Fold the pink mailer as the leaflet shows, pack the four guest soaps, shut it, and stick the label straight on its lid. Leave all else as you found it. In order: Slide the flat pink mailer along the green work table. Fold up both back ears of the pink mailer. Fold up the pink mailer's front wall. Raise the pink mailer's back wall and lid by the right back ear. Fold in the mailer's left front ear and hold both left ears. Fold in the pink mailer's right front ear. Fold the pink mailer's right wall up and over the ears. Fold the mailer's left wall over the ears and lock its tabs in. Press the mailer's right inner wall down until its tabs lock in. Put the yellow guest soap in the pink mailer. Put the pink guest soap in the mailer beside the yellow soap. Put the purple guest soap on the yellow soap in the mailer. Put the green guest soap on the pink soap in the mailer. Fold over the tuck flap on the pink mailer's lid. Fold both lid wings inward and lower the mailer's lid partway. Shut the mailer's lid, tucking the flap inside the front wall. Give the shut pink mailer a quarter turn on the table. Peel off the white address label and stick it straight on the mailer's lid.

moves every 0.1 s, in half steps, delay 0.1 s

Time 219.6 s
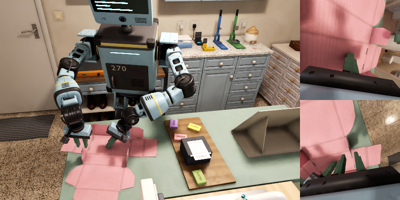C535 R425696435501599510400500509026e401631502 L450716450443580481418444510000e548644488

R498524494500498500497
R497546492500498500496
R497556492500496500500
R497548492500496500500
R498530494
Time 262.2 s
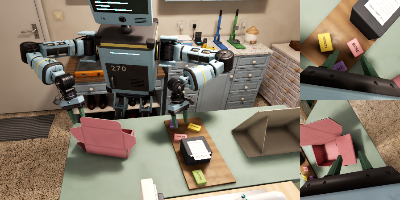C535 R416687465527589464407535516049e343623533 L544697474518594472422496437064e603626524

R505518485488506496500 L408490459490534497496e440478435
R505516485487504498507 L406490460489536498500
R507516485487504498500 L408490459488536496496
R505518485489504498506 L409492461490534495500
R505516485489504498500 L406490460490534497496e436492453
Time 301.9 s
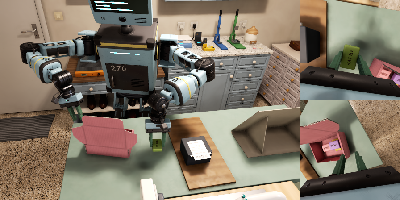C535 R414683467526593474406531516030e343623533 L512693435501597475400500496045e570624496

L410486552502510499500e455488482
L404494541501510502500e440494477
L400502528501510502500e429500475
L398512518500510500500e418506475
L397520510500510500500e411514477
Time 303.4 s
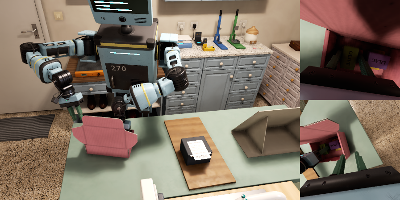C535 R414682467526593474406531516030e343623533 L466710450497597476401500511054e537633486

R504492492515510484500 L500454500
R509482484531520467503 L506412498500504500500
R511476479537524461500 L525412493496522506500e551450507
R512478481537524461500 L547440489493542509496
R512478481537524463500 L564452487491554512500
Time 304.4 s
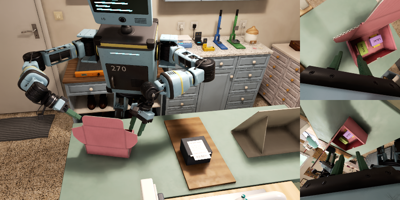C535 R419672458574567505450551570036e348633527 L488684446467592477430492571045e571626496

R507474474536524464500e514540491 L537472463490558512500e524518514
R507476474537524461500e514560493 L525474459491560512500e502522499
R507474472537524461500e515564494 L511470460490560512500e483520489
R507474472536524464503e518564498 L498470467490558512496e470516481
R507474472536524464500e520564501 L490470478490558512500e459512477
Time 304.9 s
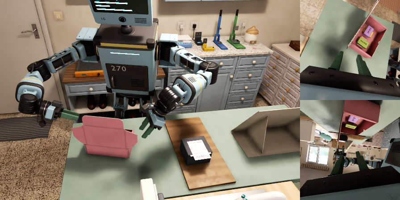C535 R421664450594534504485533593036e352646524 L496676436447585494479494598037e576630498

R504474471537522461500e520564503 L486472486490556512500e456508478
R504476469537524461500e521564505 L491486493492534507500
R502478471534522464500e521558510 L496494499
R503484484520514478500e514536508 L501496502498502501500
hold
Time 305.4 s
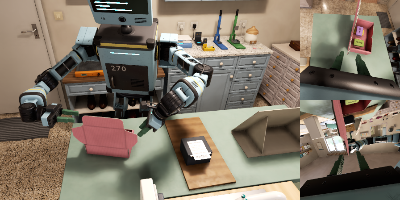C535 R421658443599501489511501599039e358663525 L493671433441581507512500599037e568632494

hold
R500500500500500500500
hold
L500500500
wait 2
R527500499498500501497e513514495 L487518500500500500496
R554498497498502501493e523522494 L475536503498502501493
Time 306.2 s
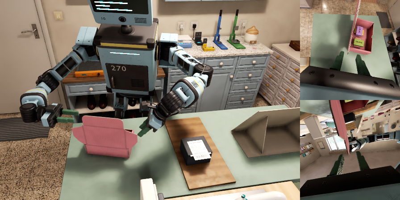C535 R422658443599500488512500599039e358665525 L494671433441581507512500599037e568632494

R567500497498502501500 L472544504
R559498499 L474536503
R537502501 L484524504
L494508502497500499500
hold
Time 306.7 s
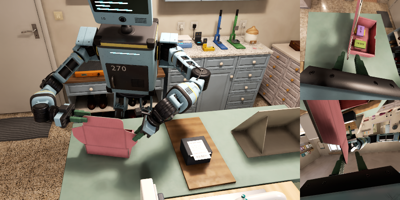C535 R436658442599500487513502599032e364669523 L487681434441581507513501599030e565637493

R498500501500500500493 L500500500500500500493
hold
R499500498500500500493 L500500500500500500493
R499500498500500500493
L500500500500500500493
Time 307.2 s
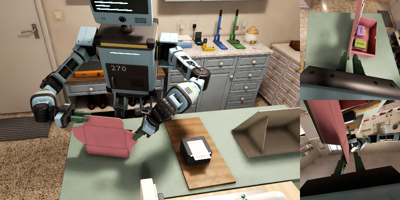C535 R436658442599500487513502599024e364669523 L487681434442581506513502599018e565637493

R501500502500500500493
L500500500500500500496
R500500500500500500496
L500500500500500500497
R500500500500500500497
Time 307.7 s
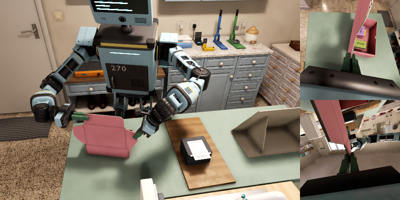C535 R436658442599500487513502599004e364669523 L487681434442581506513502599003e565637493

hold
hold
hold
L500500500500500500504
R501500502500498500504
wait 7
R501500508479498501500 L499500498502500499500
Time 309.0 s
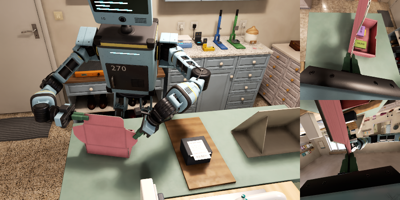C535 R436658442599500486514502599002e363669524 L487681434442581506513502599002e565637493

R501502515457498505500
R502504518449498506500
R502506518447498507500 L501500497502500499500
R502508516447498507500
R502510516447498507500 L501500497504498501500
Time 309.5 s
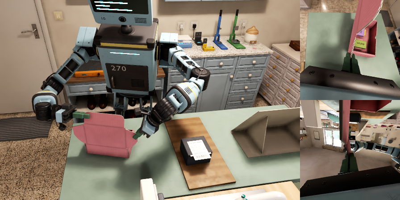C535 R436658445599500486513537592003e363673526 L487681434442581507514502599002e565637493

R502510516446496505500e502516510
R501512515449496506500
R503514514449496506500
R502516512447496507500
R502516512447496507500
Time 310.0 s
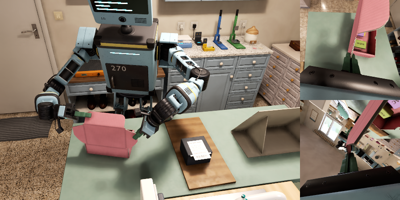C535 R437661449599500485509577563003e363678530 L487681433442581507513501599002e564637492

R502518510449496506500
R501518508449496506500
R501518508449496506500
R502520506447496507500
R501520502447498507500e510510503
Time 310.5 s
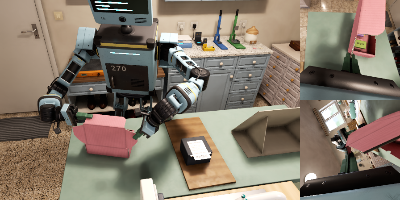C535 R437666451599500486503598518002e366683532 L487681434442581507513501599002e564637492

R500520500450498508500
R500520500450498508500
R499520498449498506500
R501520496449498506500
R500518494450498508500
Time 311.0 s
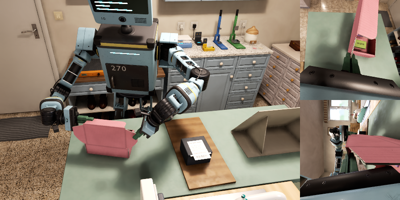C535 R437671451599499486496595469002e370687533 L487681433442581507513501599002e564637492

R499518492448498509500 L500500500502500499500
R498518490447498507500
R500516487447498507500
R499514485449498506500
R500512487455500506500
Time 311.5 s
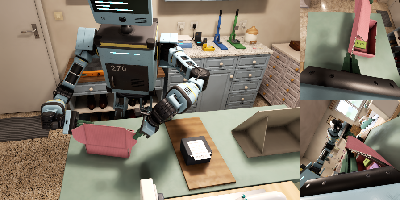C535 R436675449599500487491572431002e375688531 L487681434442581507513501599002e564637492

R500502500498500501500e496498499
R502494512538500494512e481498507
R502494512537498495500e487498505
hold
hold
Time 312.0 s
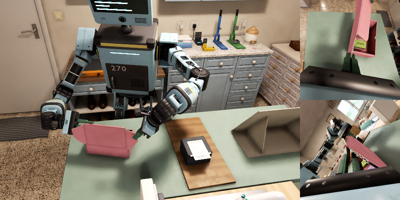C535 R436675448599500486490569428015e374688532 L487681434442581508513500599002e564637492

hold
hold
R464494507518500498506
R429488515532498499508
R432486512510492516500
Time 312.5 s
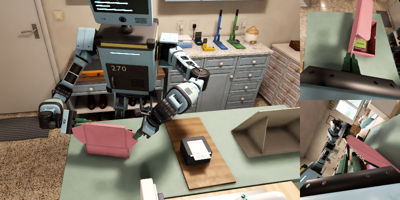C535 R431674450599501487491576435021e372688532 L487681434442581508513500599002e564637492

R456488508482484532503
R472486504470480541500
R473488501469480543503
R471486502468482541500
R470486500468482541503
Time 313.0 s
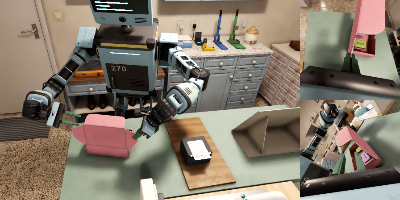C535 R420670452595532498479558421029e364675527 L487681433442581508513500599002e564637492

R471488498466480542500
R475492494466480542500
R480500486469480543500
R485508478469482543504
R493514470468482541500
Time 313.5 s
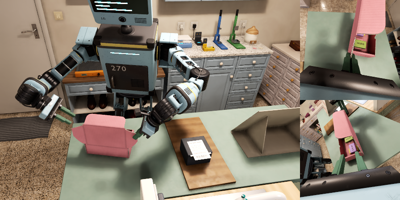C535 R413669449575566499479521404036e361662522 L487681434442581508513500599002e564637492

R499518468470482539500
R501512478481488524500
hold
hold
hold
hold
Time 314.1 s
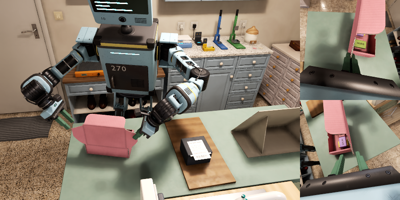C535 R413671444558581493488500401036e364656518 L487681433442581508513500599002e564637492

hold
R501500502
hold
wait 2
R509518497500500500497
R519536495e506510500
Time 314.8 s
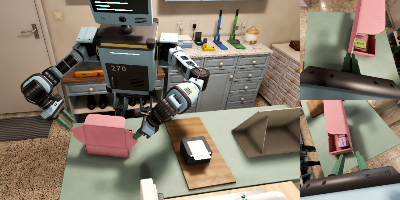C535 R413672444558581492487500401036e364656518 L487681433442581508513500599002e564637492

R525542493500498500500
R521536494
R514524497
hold
hold
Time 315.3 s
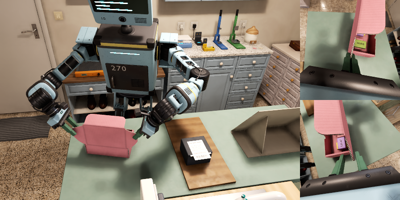C535 R418681443558581493488500401033e366660518 L487681433442581508513500599002e564637492

R500500500500500500493
hold
R500500500500500500493
R500500500500500500493
hold
R500500500500500500493
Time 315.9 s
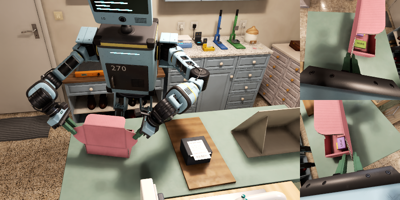C535 R418681443558581493488500401019e366660517 L487681433442581508513500599002e564637492

hold
R500500500500500500496
hold
R500500500500500500497
hold
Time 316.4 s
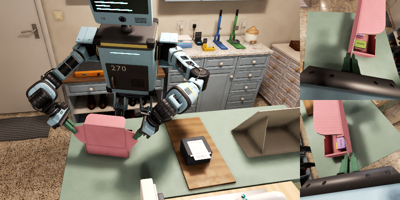C535 R418681443558581493488500401003e366660517 L487681433442581508513500599002e564637492

hold
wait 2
R503500508500522500504 L500500506500478500500
R505500513500542500500 L499500515500458500500
R509500518500548500500 L497500520500452500500
R508500516500548500500 L496500518500452500500e542478521
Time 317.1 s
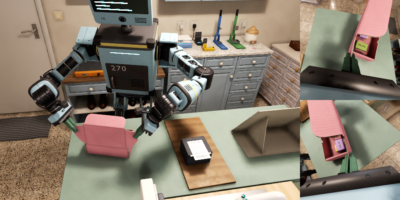C535 R418681445556581481468500405002e362663521 L487681435442581495492500600002e570636495

R509500514502548499500 L495500517500452500500e531472516
R511500513502548499500 L493500515502452499500e519472512
R511500513500548500500 L493500515502452499500
R513500512500548500500 L491500516500452500500
R515502512500548500500 L490502514500452500500
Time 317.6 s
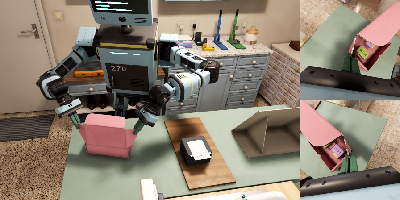C535 R421680449542581458429500430002e357668528 L486681440450581469448501586002e578629499

R514500510498548501500 L488502513500452500500
R516502509498548501500 L488502513500452500500
R515502507497548499500 L487502511498452501500e470490483
R517502506496548499500 L486502509496452501500
R517502506496548499500 L486502509496452501500
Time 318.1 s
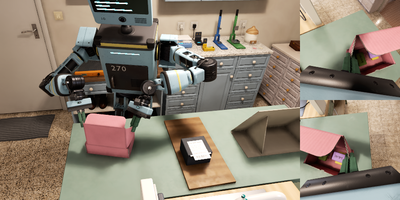C535 R425681452518579441405499470002e360671527 L483681444468579448415501553002e574626497

R518504508491546499500 L486504509493452505500
R516506509487546498500 L487506511489454506500
R515508512482542498500 L488510515484456508500e450514480
R514512514476538498500 L491512516477460508500
R511518517466526500500 L496518518469474509500
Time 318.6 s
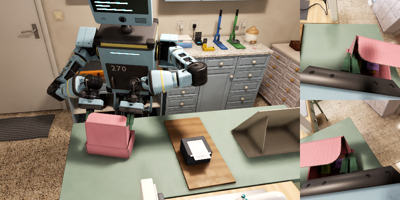C535 R429682454494572431400500509003e371677524 L479682447489572432401500516002e561628491

R506524521458514501500e489534534 L501524521460486508500
R502528523455504504500e473532544 L504528522456494508500
R499530522453500505500e473534548 L503530520453498506500
R499532520451500505500e477534549 L504530518453500505500e471552498
R500532517455498506500 L506530515457500505500e470548498
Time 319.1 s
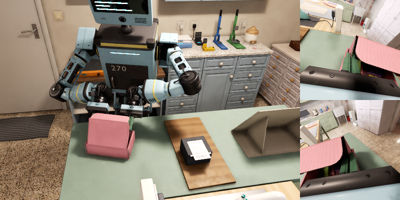C535 R431689460483536408402505520003e370686533 L479689453493535407400495506002e554640489

R500520511474498503500 L503518509474500503500
hold
R498502501
hold
L501500497500498500512
